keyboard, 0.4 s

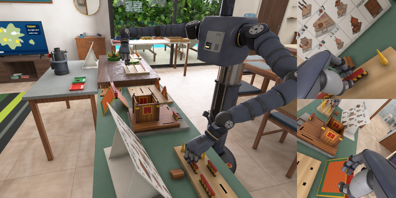R -150 330 1252, 0 100 -1, 8 -1 -100, 23, tips 15 28 124, 24 65 125, 6 65 125, -10 40 66, -22 39 59. L 196 570 562, -1 100 0, 97 1 25, 5, tips 15 -36 125, 24 -56 125, 6 -56 126, -10 -40 62, -21 -40 56. Base. Camera 632, 0 44 90, 100 -1 0

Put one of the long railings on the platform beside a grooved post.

R> x1 L> a3 r52 w10 e2 x5 ring 0 0 -3 little 0 0 -2
